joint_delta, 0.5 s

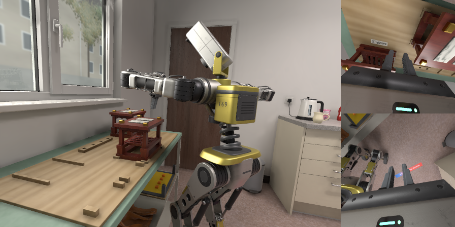R joints 98 87 -81 129 -78 103 18, 300 -341 241, 0 1 -100, 42 -91 0, 22. L joints 99 38 -85 102 89 -102 108, 459 167 252, 13 13 -98, -70 72 0, 25. Torso joints 379. Base. Camera -543 642 357, 85 -52 -13, -52 -85 5

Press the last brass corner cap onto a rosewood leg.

R499500500500500499500500 L488455496469487511514500 B500500500
